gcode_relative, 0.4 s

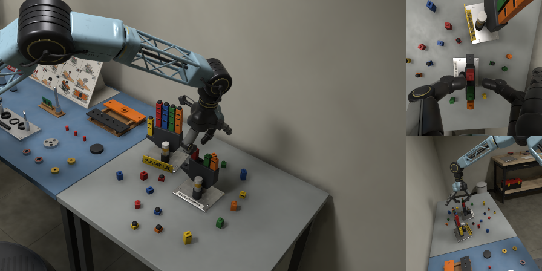R 803 -113 173, -4 17 -99, 85 53 5, 29, tips 0 -27 158, 30 122 159, 0 25 160, -30 123 159. Base. Camera 399 -1164 1022, 30 76 -58, 94 -32 7

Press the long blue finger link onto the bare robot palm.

G91 G1 X86.5 Y-3.4 Z8.4 A-3.7 B-2.0 C-21.6 S29.0
